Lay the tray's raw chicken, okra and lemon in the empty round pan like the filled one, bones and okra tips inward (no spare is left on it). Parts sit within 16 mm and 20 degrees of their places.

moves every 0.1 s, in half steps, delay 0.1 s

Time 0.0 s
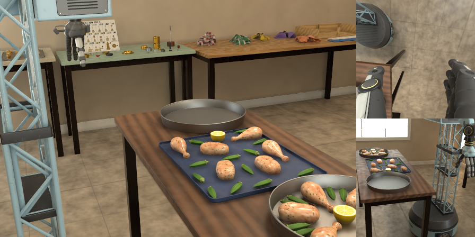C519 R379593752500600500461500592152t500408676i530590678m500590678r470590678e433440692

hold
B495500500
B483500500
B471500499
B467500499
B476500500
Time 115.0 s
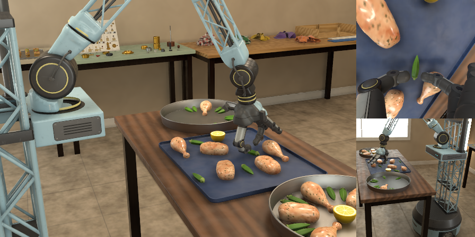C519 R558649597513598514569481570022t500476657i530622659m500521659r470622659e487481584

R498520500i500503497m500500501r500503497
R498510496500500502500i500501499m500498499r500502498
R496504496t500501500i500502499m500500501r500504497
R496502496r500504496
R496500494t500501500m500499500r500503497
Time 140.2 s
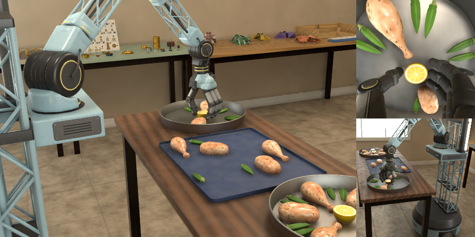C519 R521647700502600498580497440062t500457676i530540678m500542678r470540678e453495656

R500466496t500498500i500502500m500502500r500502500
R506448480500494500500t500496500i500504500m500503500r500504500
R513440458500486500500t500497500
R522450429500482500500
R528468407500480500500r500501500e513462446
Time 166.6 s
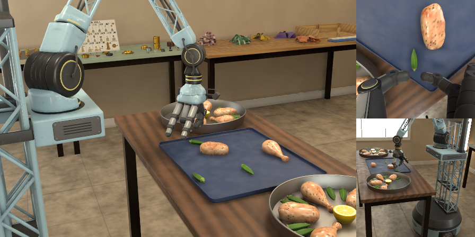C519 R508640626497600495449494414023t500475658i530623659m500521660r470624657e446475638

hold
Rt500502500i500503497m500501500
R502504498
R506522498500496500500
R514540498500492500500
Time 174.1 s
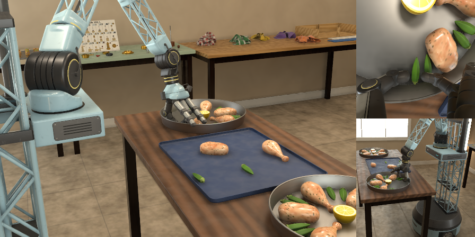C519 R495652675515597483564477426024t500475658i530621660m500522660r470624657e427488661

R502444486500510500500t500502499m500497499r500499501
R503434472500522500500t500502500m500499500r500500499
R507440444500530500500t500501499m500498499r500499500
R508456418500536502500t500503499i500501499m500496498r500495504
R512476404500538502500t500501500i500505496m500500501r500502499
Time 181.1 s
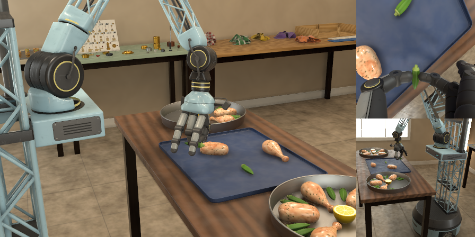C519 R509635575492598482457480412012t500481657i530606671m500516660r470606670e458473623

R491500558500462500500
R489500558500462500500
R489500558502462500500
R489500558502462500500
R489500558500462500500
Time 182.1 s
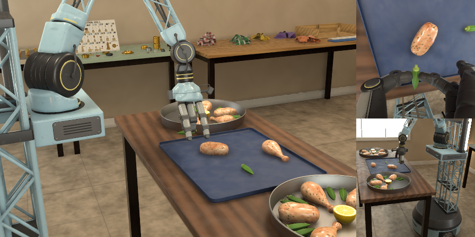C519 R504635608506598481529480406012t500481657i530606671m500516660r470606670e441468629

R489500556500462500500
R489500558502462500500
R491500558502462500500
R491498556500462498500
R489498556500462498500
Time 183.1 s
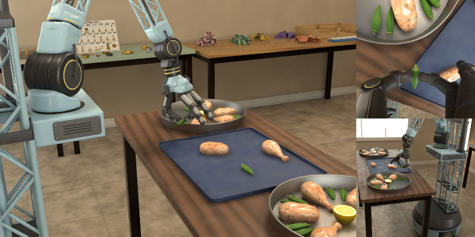C519 R498635640518598489583479449011t500481657i530606671m500515659r470606670e432466631

R491500558500462500500
R489500556502462500500
R489500556502462500500
R493498556500462500500
R491498556500462500500
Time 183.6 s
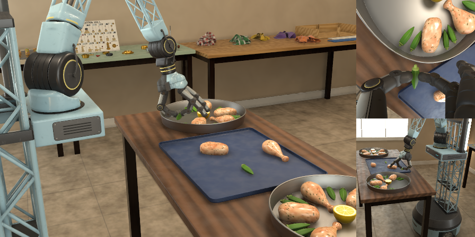C519 R496635655521598496596479482011t500481657i530606671m500515659r470606671e431466632

R489500556502462500500
R491500556502462500500
R493500556502462500500
R491500558500462500500
R491498558502462498500
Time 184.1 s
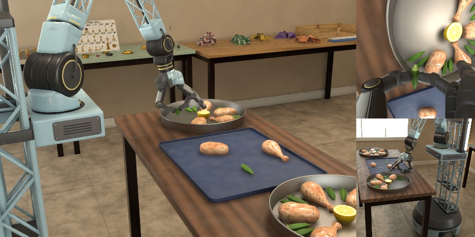C519 R494635669521598503597478513011t500481657i530606671m500515659r470606670e434467632

R491498552502464500500
R495498532502478500500
R500500510500492500500
R498500500
hold
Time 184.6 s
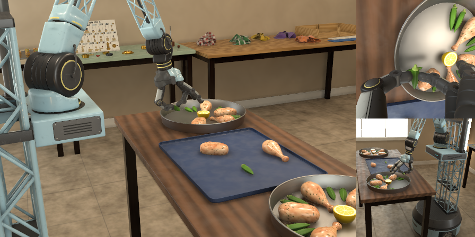C519 R492635682520597509589478540011t500481657i530606671m500515659r470606670e436468632

R500500502502498500500
R497500524502484500500
R493500546500470500500
R491502556500462500500
R491504558500462500500
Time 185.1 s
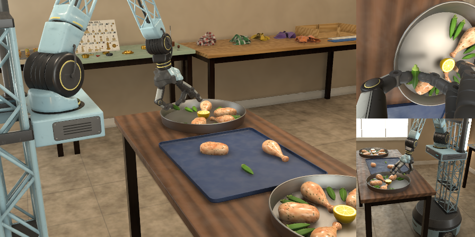C519 R491635687519597512584477550011t500481657i530606671m500515659r470606670e438469632

R493504556500462500500
R493506556500462500500
R491510554502460500500
R493512548502460500500
R495514538502462500500
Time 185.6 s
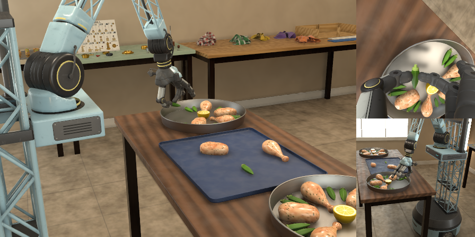C519 R488637702514597517561478576011t500481657i530606671m500515659r470606670e447473634

R497516532502462500500
R497516522502462500500
R498514514502464502500
R500508506502478502500
hold
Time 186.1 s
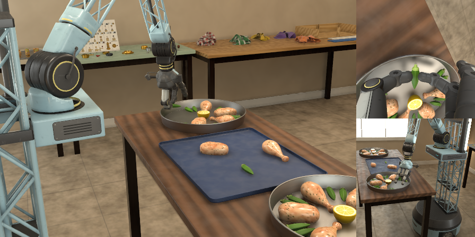C519 R487641710507597522530477593011t500481657i530606671m500515659r470606670e459478632

hold
hold
hold
R500500500
R498510500500498500500
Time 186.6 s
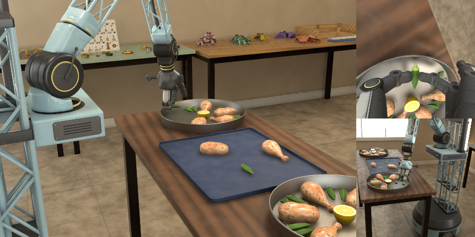C519 R487641710506597522527477593011t500481657i530606671m500515659r470606670e461479631

R500528498500492500500
R500542496500490500500
R500544498500492500500
R498536500500494498500m500499500
R500524498t500501500m500499500
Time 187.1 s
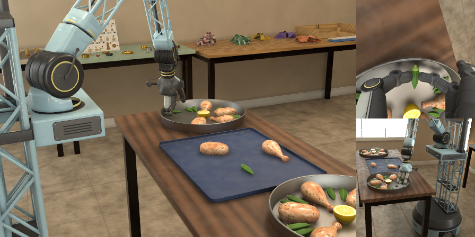C519 R487648710505597523523477595011t500481657i530606671m500515659r470606670e465484634

R500512498500500500500t500499500m500501500
hold
Rt500498500m500502500
Rt500497500i500504497m500504500r500504497
Rt500496500i500511492m500504500r500511493
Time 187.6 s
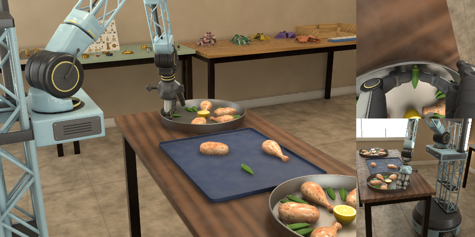C519 R487652710505597523521477595013t500480657i530606671m500516660r470606670e465486637

Ri500514491r500515490
Ri500511492m500502500r500513491
Ri500509493r500509493
Ri500504496
Ri500505496r500503497
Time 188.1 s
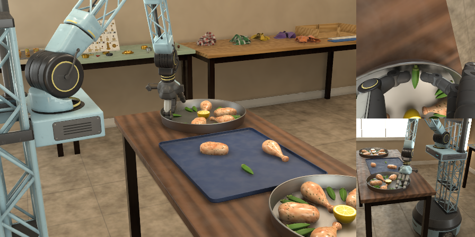C519 R487652710505597523521477595020t500477657i530620662m500520660r470620661e465486637

Ri500505496
R500492500i500505496
R500476500r500501499
R504456494500502500500t500498500i500502498m500502500
R508436482498506500500
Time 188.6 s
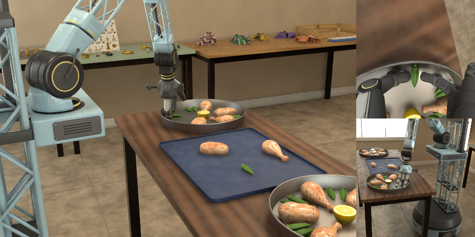C519 R487650710505597523521477595021t500477657i530623658m500521660r470624657e465484635

R515434458498512500500i500502498
R526444433498516502500i500503497
R536466413498518502500
R542486403498518502500
R540496399498518500500t500500501
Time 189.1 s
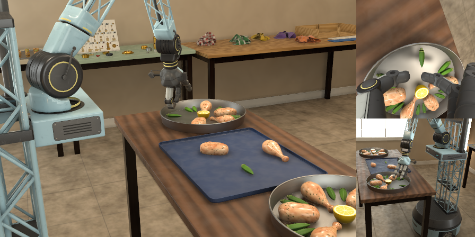C519 R492636697507598521532478592024t500475657i530622659m500523660r470624657e461473621

R542498399498518500500
R542500399498518502500
R542500399498518502500
R542500399496518502500
R540500399496518500500
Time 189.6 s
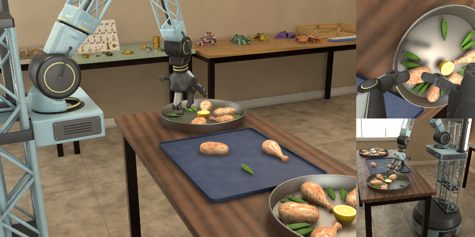C519 R504635670510598519547479586025t500475658i530622659m500523660r470624657e463469606

R542500401498518500500
R542500401498518502500
R542500399498518502500
R542500399496520500500
R540500401496520500500
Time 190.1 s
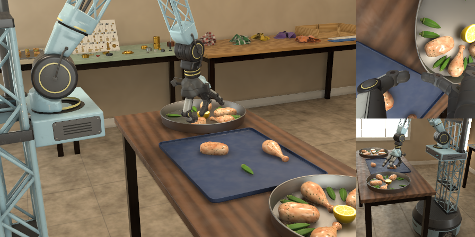C519 R514635646511598516559481578025t500475658i530622659m500523660r470624657e466467592

R540500401498518502500
R542500399498518502500
R542500399498518500500
R542500401498518500500
R542500399498518502500
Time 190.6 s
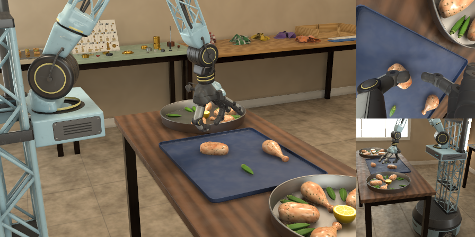C519 R526635616513599512573483566025t500475658i530622659m500523660r470624657e468466578

R542500399498518502500
R542500401498518500500e509508448
R542500401498518500500
R542502399498518502500
R540506403498518502500
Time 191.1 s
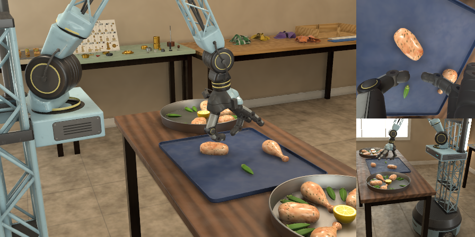C519 R538635589513599509584485553025t500475658i530622659m500523660r470624657e471468564

R538512407498520500500
R532518421498520500500
R525522443498518502500
R513520468498514502500
R506508488
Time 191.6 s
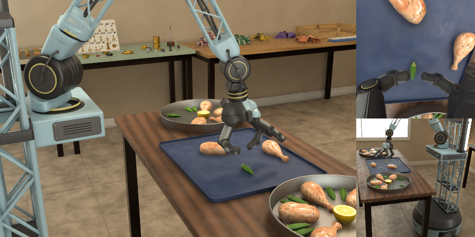C519 R546638568512599506591486539025t500475658i530622659m500523660r470624657e476473554

hold
hold
hold
R500522500
R500544502
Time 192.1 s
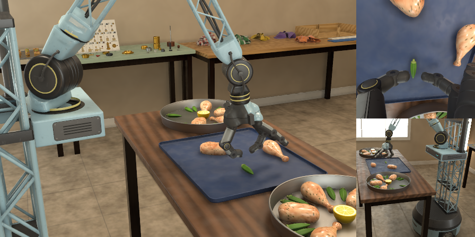C519 R548640565512599505593487535025t500475658i530622659m500523660r470624657e477474555

R500554502500498500500
R500546502
R498532500
R500522500
R500510500
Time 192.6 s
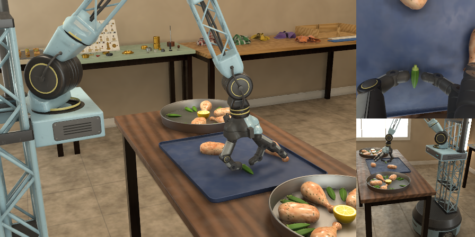C519 R548652566512599505593487536025t500475658i530622659m500523660r470624657e485481555

hold
hold
Rt500504500i500502498m500497500
Rt500505500m500495500
Rt500505500
Rt500504500i500503497m500495500
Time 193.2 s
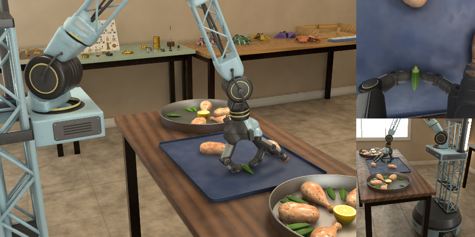C519 R548653566512599505593487536022t500476658i530622659m500522660r470624657e486481555

Rt500503500m500495500
Rt500503500m500495500
Rt500499500m500499500
Rt500500498i500501499m500498498r500497503
Ri500499501r500495504
Rt500503499i500498502m500497499r500493505
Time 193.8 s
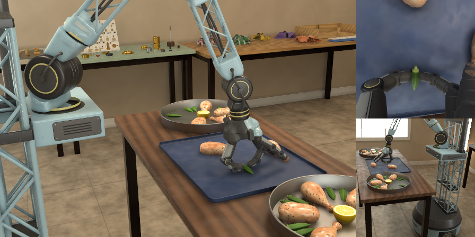C519 R548653566512599505593487536013t500480659i530621660m500516661r470624657e486481555

Ri500498501r500492506
Rt500502500i500498501
Ri500499501m500497499
Ri500495504r500496503
Rr500496503
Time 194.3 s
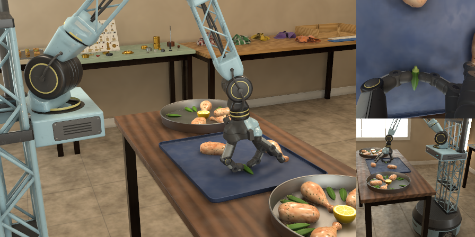C519 R548653566512599505593487536012t500481658i530617663m500516660r470615664e486481555

Ri500498501
hold
Ri500500499
Ri500497502r500499501
R500500500
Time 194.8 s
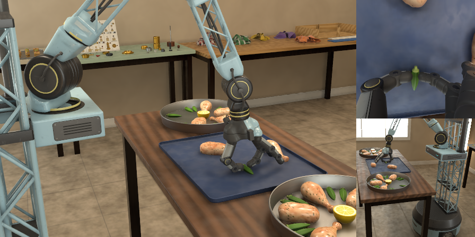C519 R548653566512599505593487536012t500481658i530614665m500516660r470611667e486481555

R500496500
R500488500
R500476500
R496458506500498500500
R492436516500492500500
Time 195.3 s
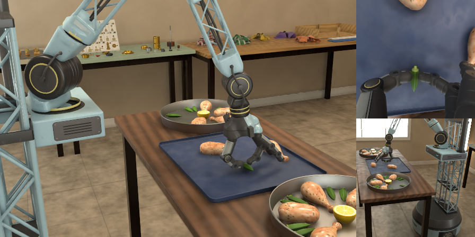C519 R548650566512599505593487536011t500481658i530611668m500515660r470610668e484480555

R481432540500486498500
R468444569502480498500
R460464591502478500500
R456484599502476500500
R454496601502476498500
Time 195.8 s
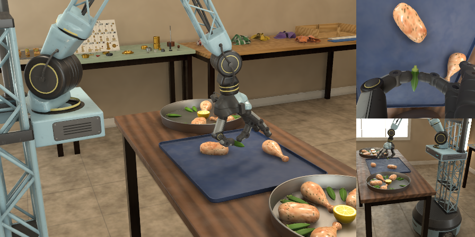C519 R541636579513599507587485548011t500481658i530611668m500515660r470610668e472469559

R454500601500476498500
R454500601500476500500
R454500603502476500500
R454500601504476500500
R452500601502476500500
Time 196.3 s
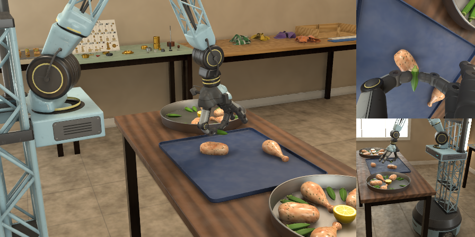C519 R528635609512599511572484567011t500481658i530611668m500515660r470610668e469467572

R454500603502478498500
R454500603502478498500
R454500601502476500500
R454500601502476500500
R454500601504476500500
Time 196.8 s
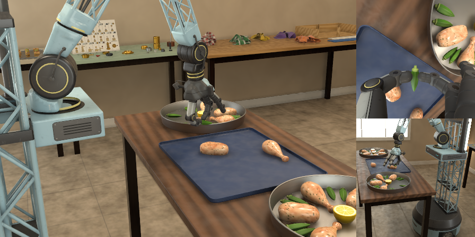C519 R515635636510598514556482581011t500481658i530611668m500515660r470610668e466466586

R454500603504476500500
R454500601504476500500
R454500601502476500500
R454500601502476500500
R456498603504478498500
